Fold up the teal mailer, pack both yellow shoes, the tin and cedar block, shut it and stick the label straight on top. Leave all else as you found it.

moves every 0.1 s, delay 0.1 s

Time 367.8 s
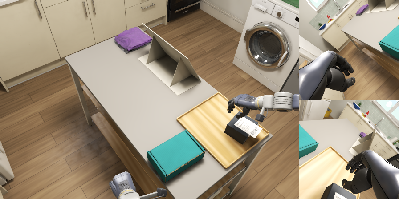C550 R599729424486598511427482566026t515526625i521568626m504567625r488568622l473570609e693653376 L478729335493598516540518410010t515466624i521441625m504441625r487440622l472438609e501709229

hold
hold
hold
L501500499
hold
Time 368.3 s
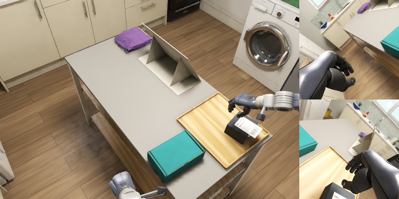C550 R599729423487598511427483566026t515526625i521568626m504567625r488568622l473570609e694654376 L478729335492598516541517410010t515466624i521441625m504441625r487440622l472438609e501708230

L500500498
R500500499
hold
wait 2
Re502506500
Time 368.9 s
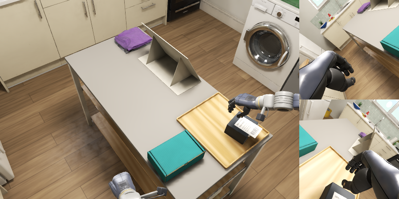C550 R599729423487598511427483566026t515526625i521568626m504567625r488568622l473570609e694654376 L478729335492598516541517410010t515466624i521441625m504441625r487440622l472438609e501709230

Re506516499
Re506522499
Re505518499
hold
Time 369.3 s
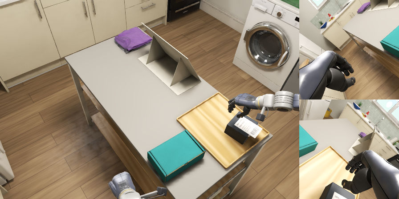C550 R599729423487598511427483566026t515526625i521568626m504567625r488568622l473570609e696661376 L478729335492598516541517410010t515466624i521441625m504441625r487440622l472438609e501708230

L500500499
hold
hold
hold
B500502495
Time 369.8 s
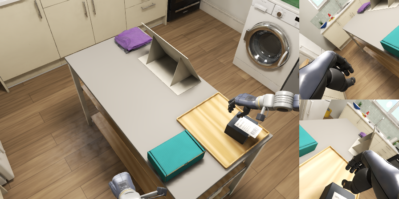C550 R599729423487598511427483566026t515526625i521568626m504567625r488568622l473570609e696662376 L478729335492598516541517410010t515466624i521441625m504441625r487440622l472438609e501708230

B500507485
B501513472
B501518459
B502523448
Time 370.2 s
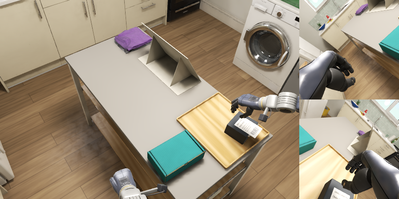C550 R605730422487598512431483570026t515526625i521568626m504567625r488568622l473570609e699661366 L479729341493598516535517408010t515466624i521441625m504441625r487440622l472438609e493708236

B502528439
B503531432
B503532428
B503533426
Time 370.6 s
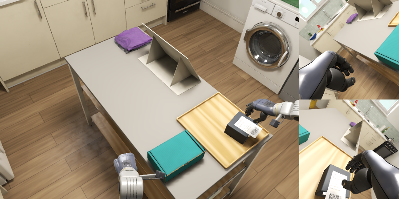C550 R621729414490598514446483582026t515526625i521568626m504567625r488568622l473570609e704662340 L482729359496598517517517403010t515466624i521441625m504441625r487440622l472438609e476708254

B503533426
B503531430
B502528436
B502525444
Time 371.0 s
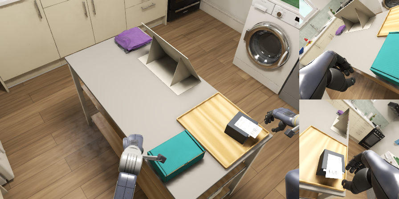C550 R638729402493598516465483592026t515526625i521568626m504567625r488568622l473570609e703662313 L490729378500598517496517402010t515466624i521441625m504441625r487440622l472438609e462708276

B502521454
B501515466
R501500499 B500509479
R502500498500499500500
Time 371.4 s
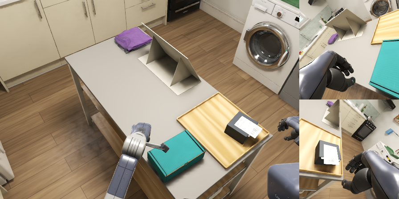C550 R646729394496598517477483596026t515526625i521568626m504567625r488568622l473570609e700662299 L496729389502598517483517403010t515466624i521441625m504441625r487440622l472438609e457708289

hold
hold
hold
hold
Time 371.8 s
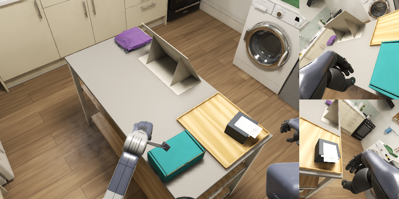C550 R647730393496598517477483596026t515526625i521568626m504567625r488568622l473570609e700661298 L498729389502598517482517403010t515466624i521441625m504441625r487440622l472438609e457708289

R499500500501499501500
R496505503508494505500
R494511507515489509500
R493513508518487510500e500502502
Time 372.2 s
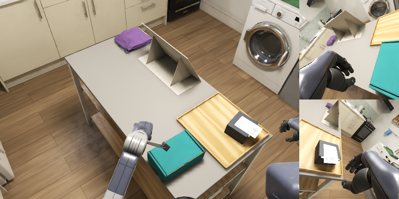C550 R646731395489597524472474592026t515526625i521568626m504567625r488568622l473570609e701666296 L497729389502598517483517403010t515466624i521441625m504441625r487440622l472438609e457708289

R495512509519488509500e496481519
R495511511519489510500e495490526
R491512510519486511500e496511526
R491513510520486511500
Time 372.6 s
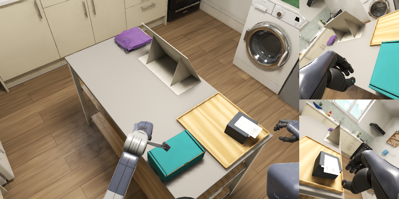C550 R642736400469584545462446575026t515526625i521568626m504567625r488568622l473570609e699664305 L497729389502598517483517403010t515466624i521441625m504441625r487440622l472438609e457709289

R492513510520486511500e496544519 Le501500501
R492513511520486512500e493553515
R492514511519486511500e487557518
R494511507513490508500
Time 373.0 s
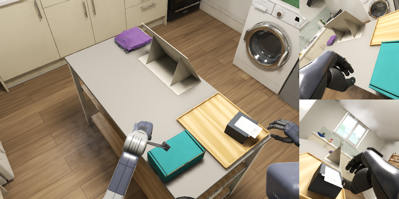C550 R638742406445561558460421546026t515526625i521568626m504567625r488568622l473570609e696685312 L497729389502598517482517403010t515466624i521441625m504441625r487440622l472438609e457709289

hold
hold
R500498498501500500500
hold
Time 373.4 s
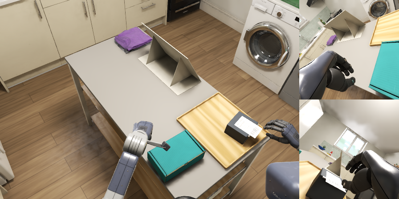C550 R637743407439553558462415537026t515526625i521568626m504567625r488568622l473570609e694689314 L497729389502598517482517403010t515466624i521441625m504441625r487440622l472438609e457709289

hold
hold
hold
R498511501e495513502
R495522503e491524502
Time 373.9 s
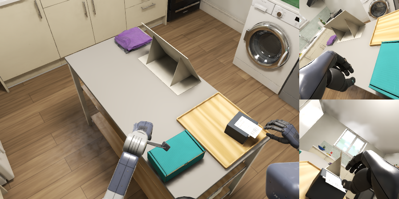C550 R637743407439553559462415537026t515526625i521568626m504567625r488568622l473570609e694689314 L497729389502598517483517403010t515466624i521441625m504441625r487440622l472438609e457709289

R493524505e489525505
R493521506e489518508
R491514508
R489508510
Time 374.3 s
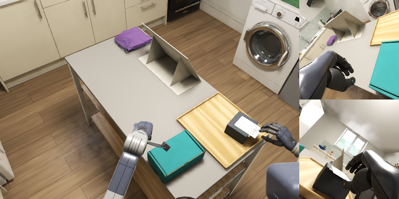C550 R634754410439553559462415537026t515526625i521568626m504567625r488568622l473570609e689700318 L497729389502598517483517403010t515466624i521441625m504441625r487440622l472438609e457709289

R490504509
R492502507
R496500504
hold
